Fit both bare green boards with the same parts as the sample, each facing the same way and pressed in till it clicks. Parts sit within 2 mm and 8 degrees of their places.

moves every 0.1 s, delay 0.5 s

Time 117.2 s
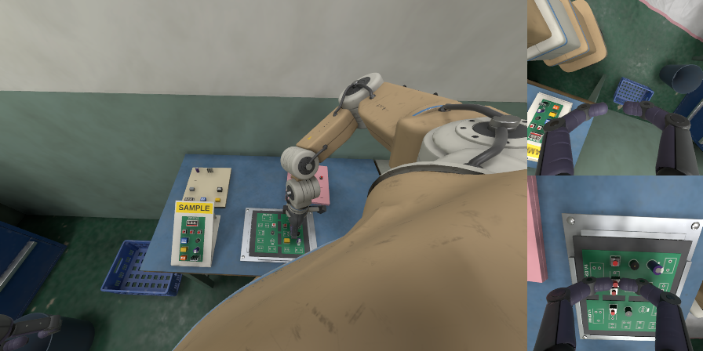C553 R525659315500600500496500400006t500489629i500512630e559560347 L397616242500600500408500462019t500518630i500483630e376522199 E460553

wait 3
R502501500
R502502500500499500500
R501503499
R501502499
R501502499
R501503499
hold
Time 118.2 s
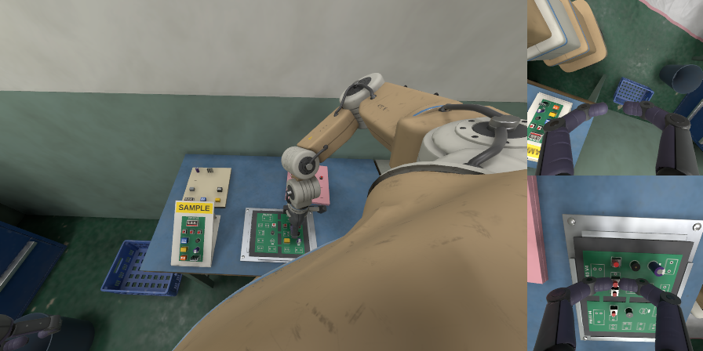C553 R526660316500600500497500400006t500489629i500512630e559560347 L397616242500600500408500462019t500518630i500483630e376522199 E460553

hold
hold
R501502499
R501504499
R501505499
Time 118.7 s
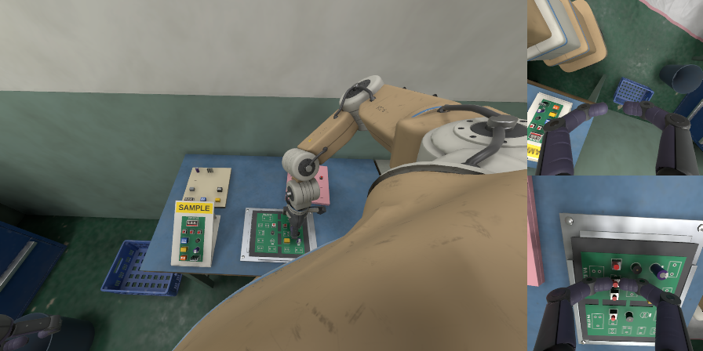C553 R526662315500600500497500400006t500489629i500512630e559561346 L397616242500600500408500462019t500518630i500483630e377522199 E460553

R501507500t500514492
hold
Rt500516490i500475484
R501501500
R501499500
R501499500
